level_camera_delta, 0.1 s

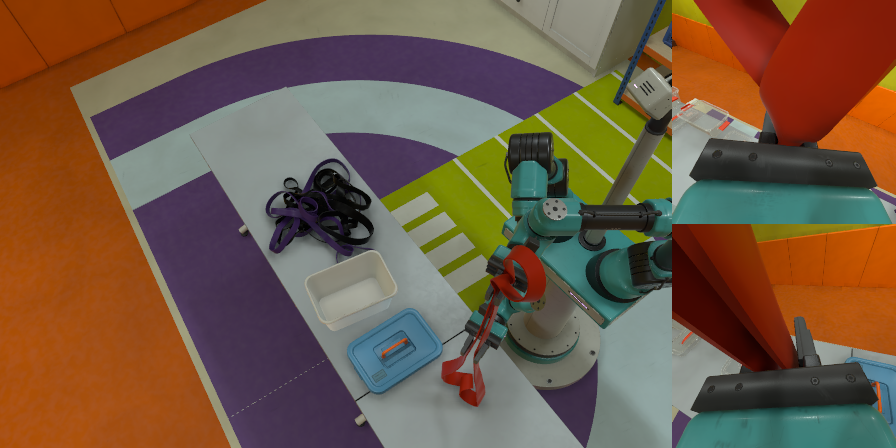R 207 1404 477, -59 14 -79, -80 0 60, 27. L 228 1096 498, -60 4 -80, -80 0 60, 11. Camera 1805, -8 84 54, 100 10 0

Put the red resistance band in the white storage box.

R500500500500500500492 L500500500500500500495
